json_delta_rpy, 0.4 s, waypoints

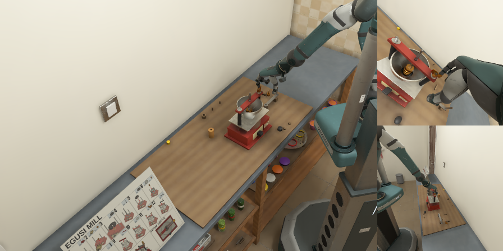R 386 322 250, 0 1 -100, 74 68 1, 42, tips 16 8 124, 15 86 125, 6 44 74. Base. Camera -890 777 1378, 70 -4 -71, -14 -99 -8

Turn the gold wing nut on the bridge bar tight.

{"arm": {"position": {"x": -9.9, "y": -12.7, "z": 0.0}, "rotation": {"roll": -0.1, "pitch": 0.0, "yaw": -0.1}, "thumb": {"thumb_x": -0.1, "thumb_y": 0.1, "thumb_z": 0.0}, "index": {"index_x": -0.8, "index_y": -1.1, "index_z": -0.1}, "middle": {"middle_x": 0.0, "middle_y": 0.0, "middle_z": 0.1}}, "base": {"forward": -0.1, "left": 0.0, "turn_left": 0.0}}
